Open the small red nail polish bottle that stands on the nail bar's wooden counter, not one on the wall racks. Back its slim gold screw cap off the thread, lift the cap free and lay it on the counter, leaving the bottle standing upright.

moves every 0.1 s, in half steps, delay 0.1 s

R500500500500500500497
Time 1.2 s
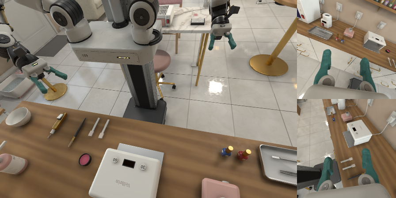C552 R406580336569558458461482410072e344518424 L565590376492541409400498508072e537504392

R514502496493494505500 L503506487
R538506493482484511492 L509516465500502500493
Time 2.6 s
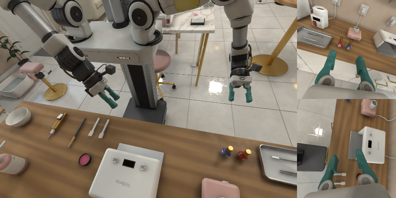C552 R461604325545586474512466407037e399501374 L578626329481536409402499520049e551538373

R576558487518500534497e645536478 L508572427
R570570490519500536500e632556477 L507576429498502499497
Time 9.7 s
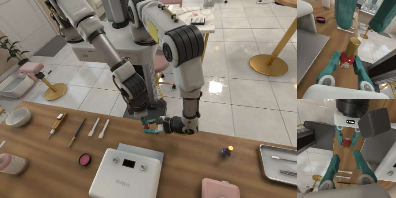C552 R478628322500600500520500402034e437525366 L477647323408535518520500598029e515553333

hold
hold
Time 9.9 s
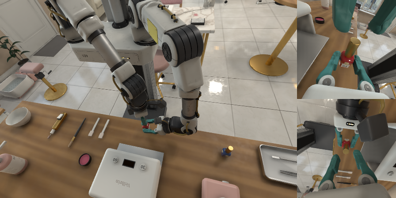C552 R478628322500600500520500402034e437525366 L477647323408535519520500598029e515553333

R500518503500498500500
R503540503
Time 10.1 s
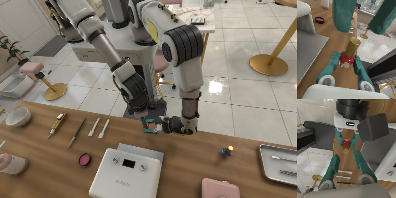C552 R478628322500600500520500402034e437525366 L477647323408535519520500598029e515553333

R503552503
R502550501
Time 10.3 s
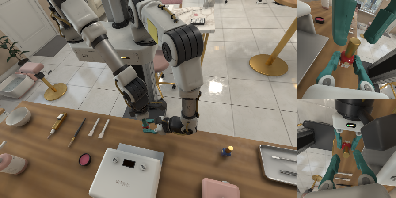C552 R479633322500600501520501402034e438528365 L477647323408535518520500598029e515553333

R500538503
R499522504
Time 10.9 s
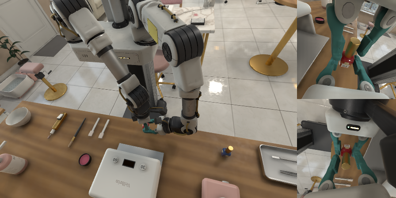C552 R479641322500600500520500402034e440534364 L477647323408535518520500598029e515553333

hold
hold
R499498502500500500466
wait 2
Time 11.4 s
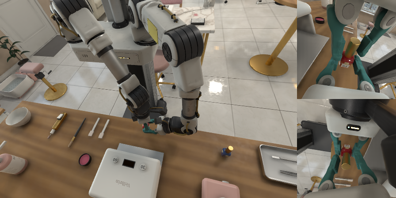C552 R479641322500600500520500402034e440534364 L477647323408535518520500598029e515553333

hold
hold
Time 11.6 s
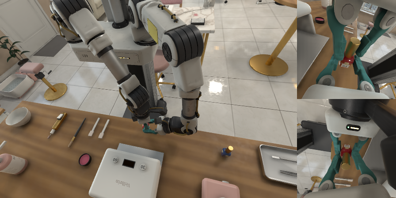C552 R479641322500600501520501402017e440535364 L477647322408535518520500598029e515553333

hold
R499496502498476499500
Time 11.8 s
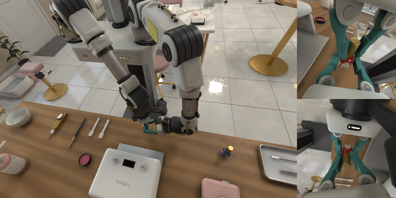C552 R479641322500600501520501402016e440535364 L477647322408535518520500598029e515553333

R499496502498432499500
R499496502500398500500
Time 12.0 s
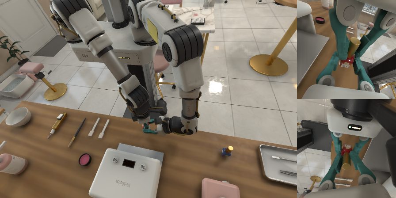C552 R479641322500600501525501403016e439534364 L477647322408535518519500598029e515553333

R499496502500384500500
R499496502498382499500
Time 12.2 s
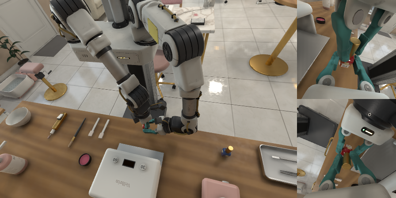C552 R479641323500600501564501423016e437535362 L477647322408535518519500598029e515553333

R500496500498382499500e473510482 L496500505500502500500
R500496500498384499500
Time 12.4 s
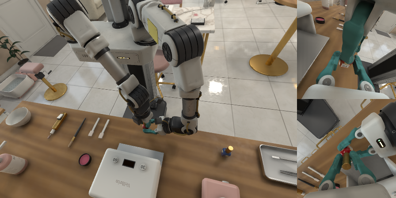C552 R479641323500600500584500446016e436535361 L477647322408535518520500598029e515553333

R500496500498384499500 L496498505
R500496500500384497500
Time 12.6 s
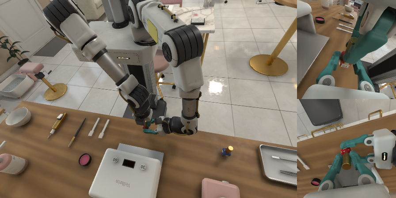C552 R479641323499600500600501494016e432536359 L477647322408535519520500598029e515553333

R503496500501382498500 L496498505
R503496500500384497500
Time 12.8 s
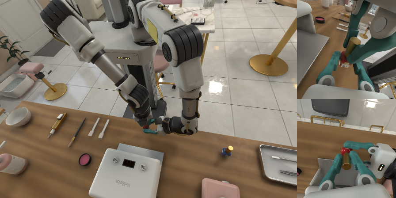C552 R478641323499600500594501534016e430538358 L477647322408535519520500598029e515553333

R503496500500384497500
R502496501500382497500
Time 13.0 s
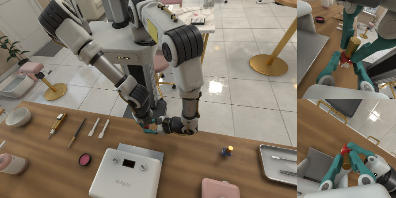C552 R479641323499600500573500569016e428538357 L477647322408535519520499598029e515553333

R502496501500384497500
R503496503501384498500e493508496
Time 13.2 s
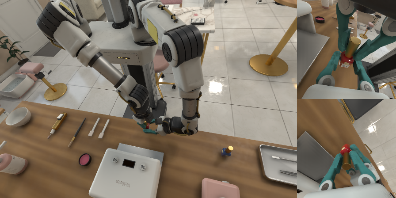C552 R478641322499600500539500592016e426539356 L477647322408535519520499598029e515553333

R503496503501384498500
R503496503501384498500e504502501
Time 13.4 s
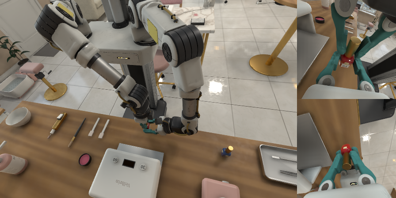C552 R478640322499600500510500599016e426540356 L477647323408535519520499598029e515553333

R503496503500384497500
R503496503500382497500e506498502
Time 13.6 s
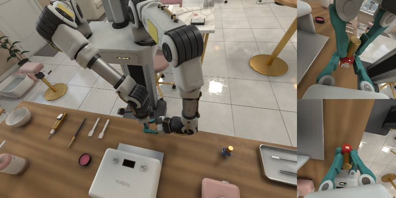C552 R478640322499600500461499592016e426540355 L477647323408534519520500598029e515553333

R502496504500382497500
R502494504498382499500e498500499
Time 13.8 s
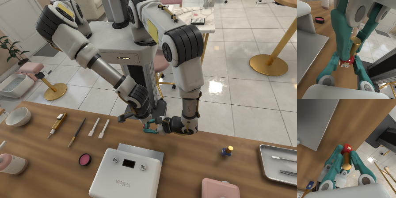C552 R479640322500600501435499576016e426540356 L477647323408535519520500598029e515553333

R502496504498384499500e502498501
R502496504500382497500
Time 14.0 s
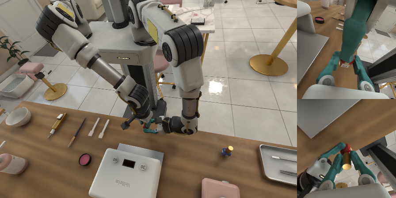C552 R478640322499600500406499534016e426540355 L477647323408535519520501598029e515553333

R502496504500384497500e504498501
R500494503500384497500
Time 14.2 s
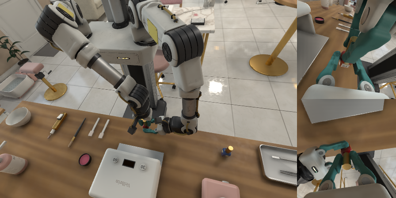C552 R479640322499600500400499504016e426540355 L477647323408535519520501598029e515553333

R502494504500384500500
R499494504500408500500
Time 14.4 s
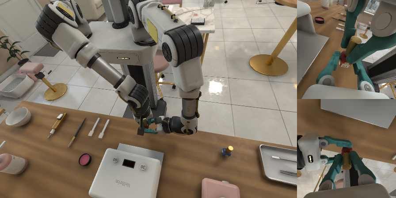C552 R479640322500600500407500464016e426540356 L477647323408535519520500598029e515553333

R499492502500452500500
R499490502
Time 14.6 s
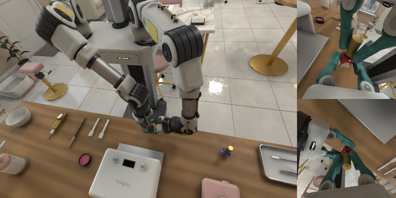C552 R479639322500600500428500431016e424540355 L477647323408534519520500598029e515553333

R500490503500498500500
R499492504
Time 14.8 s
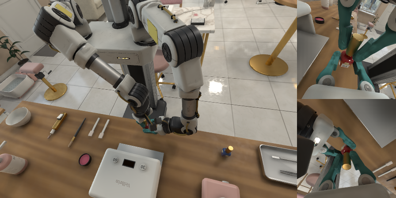C552 R479639322500600500429500430016e424540355 L477647323408534519520500598029e515553333

hold
R499496502
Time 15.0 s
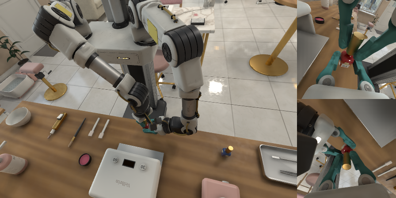C552 R479638322500600500429500429016e424539355 L477647323408534519520500598029e515553333

hold
hold
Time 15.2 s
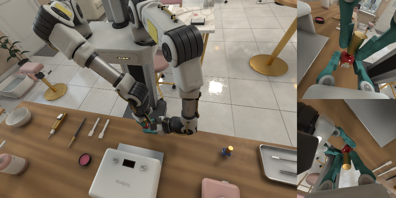C552 R479638322500600500429500429016e424540355 L477647323408534519520500598029e515553333

R497490503
R497484503 L502498501
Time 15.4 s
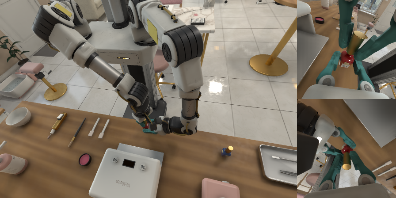C552 R479638322500600500429500429016e424540355 L477647323408534519520500598029e515553333

R490482502 L514498496500494500500
R482488503 L532498491500486500500
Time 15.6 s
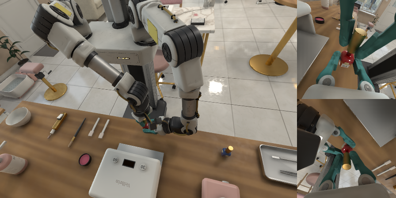C552 R479636322500600500429500429016e424538355 L477647323408534519520500598029e515553333

R472496502 L556498482500476500500
R466506502 L574496477500470500500
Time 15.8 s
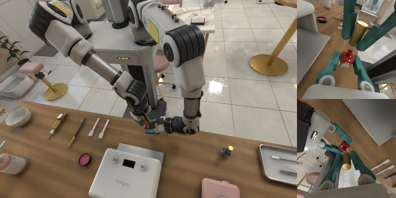C552 R477635322500600500429500429016e421536355 L481647321407534513514500599029e518554334

R469518502 L588496473500464500500
R475526502 L595496474500460500500
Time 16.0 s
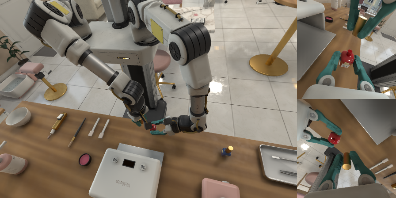C552 R473636322500600500429500429016e420536354 L490647318406535503503500600029e523554337

R482532503 L601496476500458500500
R485534502 L604494479498458499500
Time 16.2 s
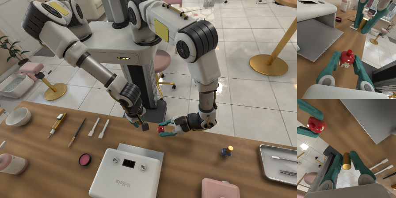C552 R472639322500600500429500429016e419537354 L497647316406534493492500600029e526555339

R489536504 L605494480498458499500
R490536502 L605496480498458499500
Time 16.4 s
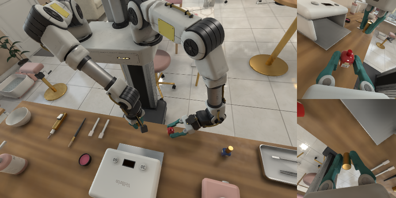C552 R470642322499600500429500429016e419539353 L508646313408535479478500597029e531555342

R492538503 L605496483499458502500
R495536503 L607496485499458502500
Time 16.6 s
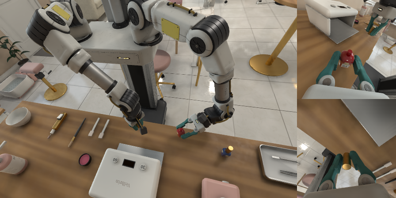C552 R469646322499600500429500429016e420541353 L518646311413535466464500593029e535556346

R496536502 L607496485500458500500
R496536502 L605496486501458498500
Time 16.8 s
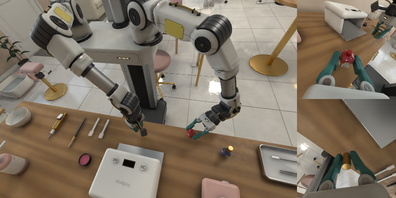C552 R469650322499600500429500429016e420544353 L529646309418534454451500587029e539558350

R496532502 L607498485498456499500
R497526503 L607500485498456499500
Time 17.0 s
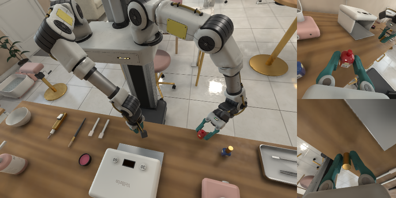C552 R468655322499600500429500429016e421549353 L543646307428535440436499577029e544561356

R497520503 L607502482498456499500e523532541
R499514502 L605506478500456500500e515536540
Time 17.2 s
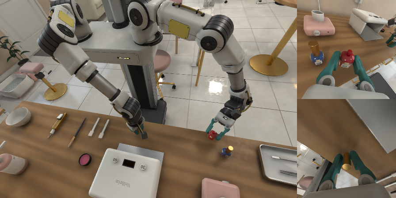C552 R468657322499600500429500429016e421550353 L551646306435534432428500569029e545562358

R499508502 L601514467500456500500
R499504502 L591522454500458497500
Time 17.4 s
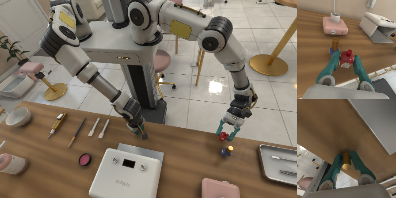C552 R468659322500600500429500429016e422552353 L565647303448534422417499555029e546569364

L563528443500460497500
R499500502 L532530443498466499500
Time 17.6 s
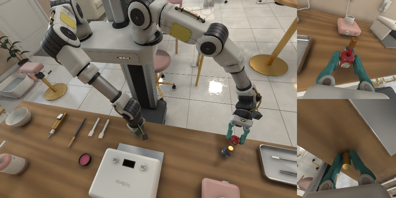C552 R468660322500600500429500429016e422552353 L574650298459534415410500544029e545576365

L507526450500472500500
L495520463501480498500
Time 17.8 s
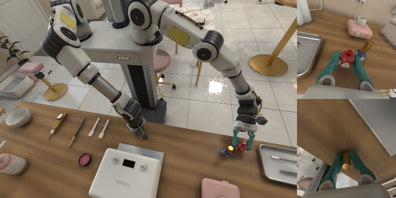C552 R468660322500600500429500429016e422552353 L576652293466534412407500536029e543579365

L491512476501486498500
L493506486500492500500
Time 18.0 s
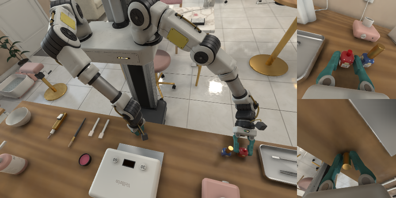C552 R468660322500600500429500429016e422552353 L576655289474535410404500528029e542580363

L494502495
L496498499
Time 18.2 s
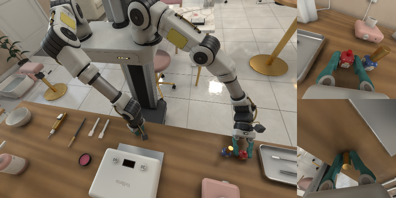C552 R468660322500600500429500429016e422552353 L575656288476535409403500526029e541580363

hold
hold
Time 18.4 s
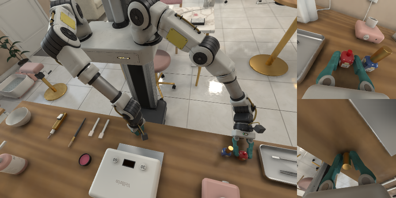C552 R468660322500600500429500429016e422552353 L575656287476535409403500525029e541581363

R499498502500500500524 L496498502500500500518
hold
hold
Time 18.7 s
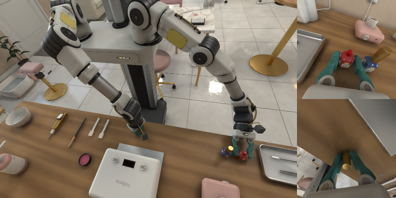C552 R468660322500600500429500429016e422552353 L575656287476535409403500525029e541580363

L497498503498500499500
L497496503
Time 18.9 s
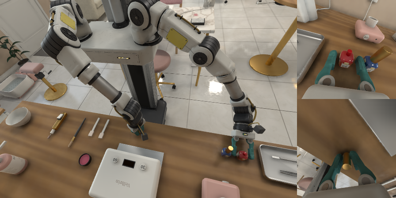C552 R468660322499600500429500429023e422552353 L575656287476535409403500525047e541581363

hold
hold
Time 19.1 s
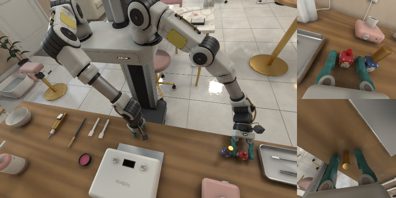C552 R468660322499600500429500429040e422552353 L575656287476534409403500525047e541581363

hold
hold
Re509494505
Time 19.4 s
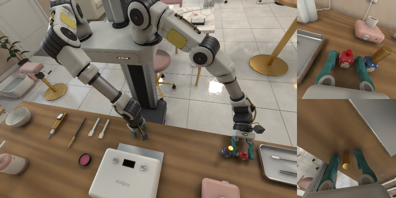C552 R468660322499600500429500429040e422552353 L575656287476534409403500525047e541581363

Re520490507
R500484503 L501496511503500500500
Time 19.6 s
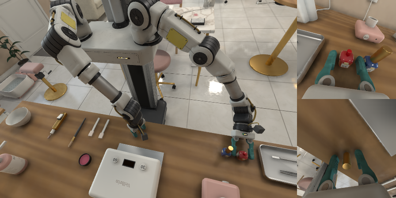C552 R468660322500600500429500429040e423552353 L575656287476534409403500525047e541581363

R500466503 L503494521506500500500
R497448503 L507488535508500497500
